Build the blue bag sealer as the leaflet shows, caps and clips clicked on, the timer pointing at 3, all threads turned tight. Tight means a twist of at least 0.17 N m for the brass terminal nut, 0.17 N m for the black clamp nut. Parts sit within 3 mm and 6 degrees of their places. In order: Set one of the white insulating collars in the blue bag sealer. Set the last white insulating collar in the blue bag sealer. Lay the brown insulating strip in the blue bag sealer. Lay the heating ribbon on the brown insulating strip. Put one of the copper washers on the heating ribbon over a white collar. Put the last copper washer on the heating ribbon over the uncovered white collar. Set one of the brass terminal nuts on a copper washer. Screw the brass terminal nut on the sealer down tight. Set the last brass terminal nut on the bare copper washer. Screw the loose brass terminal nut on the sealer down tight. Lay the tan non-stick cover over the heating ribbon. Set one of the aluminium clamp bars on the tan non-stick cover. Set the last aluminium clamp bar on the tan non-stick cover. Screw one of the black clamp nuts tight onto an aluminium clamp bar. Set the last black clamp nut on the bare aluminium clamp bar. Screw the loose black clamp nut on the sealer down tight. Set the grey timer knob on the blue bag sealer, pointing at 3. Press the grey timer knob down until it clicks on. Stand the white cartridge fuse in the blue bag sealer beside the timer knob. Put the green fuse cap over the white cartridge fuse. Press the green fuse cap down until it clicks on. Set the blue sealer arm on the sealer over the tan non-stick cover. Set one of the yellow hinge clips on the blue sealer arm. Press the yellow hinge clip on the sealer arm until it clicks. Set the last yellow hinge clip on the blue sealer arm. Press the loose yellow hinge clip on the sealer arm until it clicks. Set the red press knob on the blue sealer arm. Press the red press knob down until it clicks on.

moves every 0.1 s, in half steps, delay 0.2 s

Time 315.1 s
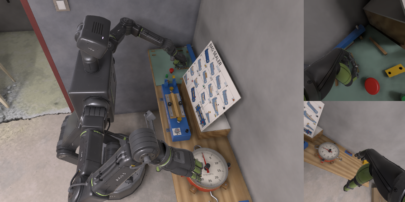C552 R525668311500600500600500506096t515488623i521606624m504606625r487607622l472604602e455677294 L556773538500600499401500489000t518463607i520447607m506456564r490458557l478459552e462703556

L498500502t500506501i500494500
Lt500507500i499491500m500501504r500501504l500500502
Lt499503500i498493500m500500506l500500503
Lm500500506l500501504
Lm500500506r500500502l501502505
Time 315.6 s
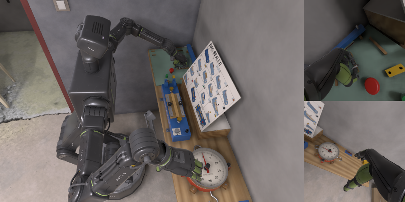C552 R525668311500600500600500506096t515488623i521606624m504606625r487607622l472604602e455677294 L556773538500600499401500489004t518468607i520441608m506456565r490458558l478459552e461703556

Lr500500502
Ll501501503
Lr500500502
Lr500500502l500500501
L498496500i499500501
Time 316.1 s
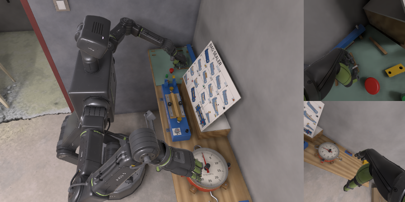C552 R525668311500600500600500506096t515488623i521606624m504606625r487607622l472604602e455677294 L556773538500600499401500489007t517469607i518437607m506456574r490459564l479461559e461703556

L498490500r500500502
L498484500
L500480500
L500480500i500501499
L498486500
hold
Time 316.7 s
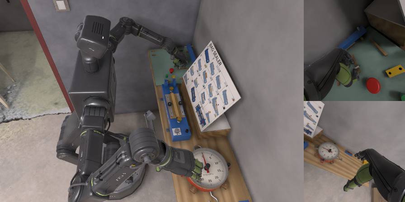C552 R525668311500600500600500506096t515488623i521606624m504606625r487607622l472604602e455677294 L556770538500600499401500489007t517469607i518437609m506456574r490459566l479461559e461702557

hold
hold
L498490500
L498482500
L498476500
L498478500
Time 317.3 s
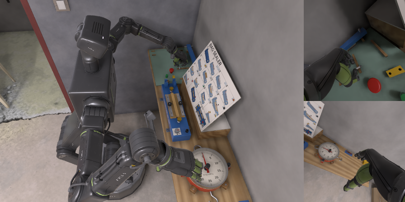C552 R525668311500600500600500506096t515488623i521606624m504606625r487607622l472604602e455677294 L556767538500600499401500489007t517469607i518437608m506456574r490459566l479461559e460701557

L500486502
hold
L498498500
hold
hold
Lt501503504i499496506
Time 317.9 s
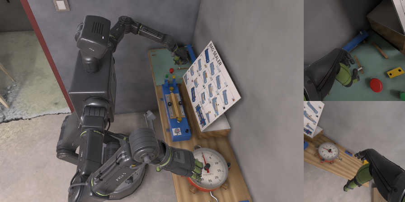C552 R525668311500600500600500506096t515488623i521606624m504606625r487607622l472604602e455677294 L556764538500600499401500489007t517469607i518437608m506456574r490459566l479461559e460700557

Lt500514513i497483515
Lt501529517i496467516
Lt499533513i499463509
Lt499528504
Lt497515499
Lt498508498
